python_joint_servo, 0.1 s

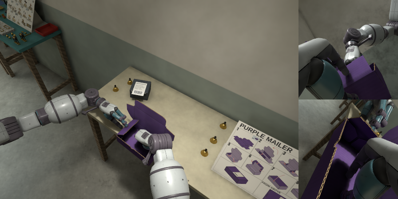R joints 53 32 -52 102 58 -60 -40, 649 -5 823, 25 0 -97, 11 99 3, 17, tips 19 31 152, 23 81 154, 9 54 87. L joints 38 38 -27 81 133 -71 -95, 633 154 874, 7 -79 -60, -3 60 -80, 30, tips 22 -23 153, 22 -93 155, 9 -55 93. Torso joints 514. Base. Camera 224 -346 1809, 52 41 -75, 64 -76 3
right.servo_j([0.926, 0.565, -0.901, 1.785, 1.018, -1.042, -0.697])
right.gripper.move(0.017)
right.move_thumb(0.019, 0.031, 0.152)
right.move_index(0.023, 0.081, 0.154)
right.move_middle(0.009, 0.054, 0.087)
left.servo_j([0.668, 0.659, -0.468, 1.417, 2.325, -1.235, -1.652])
left.gripper.move(0.030)
left.move_thumb(0.022, -0.023, 0.153)
left.move_index(0.022, -0.093, 0.155)
left.move_middle(0.009, -0.055, 0.093)
torso.move(0.514)
base.move(0.000, 0.000, 0.000)

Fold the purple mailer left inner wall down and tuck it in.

right.servo_j([0.916, 0.560, -0.901, 1.754, 1.042, -1.012, -0.735])
right.gripper.move(0.000)
right.move_thumb(0.022, 0.037, 0.152)
right.move_index(0.023, 0.080, 0.154)
right.move_middle(0.009, 0.054, 0.083)
left.servo_j([0.725, 0.665, -0.538, 1.429, 2.247, -1.202, -1.624])
left.gripper.move(0.031)
left.move_index(0.022, -0.094, 0.155)
torso.move(0.512)
base.move(0.000, 0.000, -0.001)
